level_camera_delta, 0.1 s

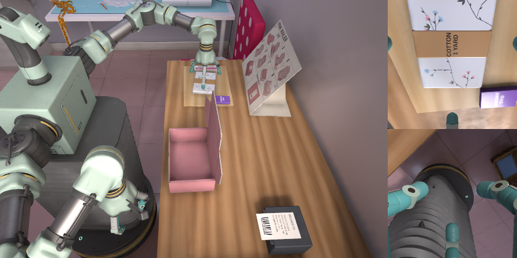R -184 669 276, -1 100 0, -91 0 -41, 64, tips 0 -40 147, 34 20 147, -35 20 146. L 62 721 992, 1 100 0, 92 -1 40, 142, tips 0 81 146, 70 -40 146, -70 -41 146. Base. Camera 1586, 1 75 66, 100 -1 0

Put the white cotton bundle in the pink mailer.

R500500500500500500501t500500500i501500500m500500500 L502531505500500500500t500499500i500500500m500500500 B500500500
